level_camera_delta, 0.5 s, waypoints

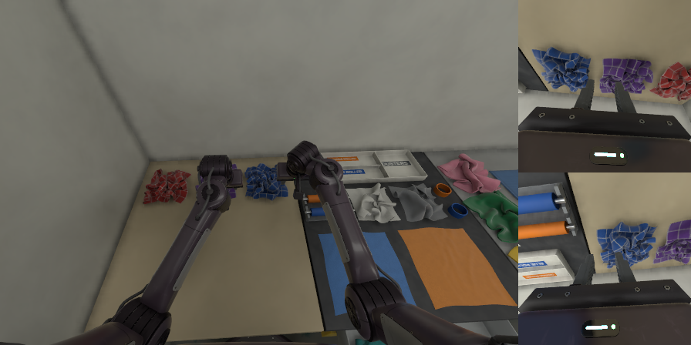R 107 593 478, -4 93 36, -100 -3 -5, 34. L -104 588 449, 1 91 42, -100 3 -4, 34. Base. Head 0 49. Camera 1550, 0 75 66, 100 0 0

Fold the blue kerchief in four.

R500579503500500500500 L503578505502498501500 B500500500
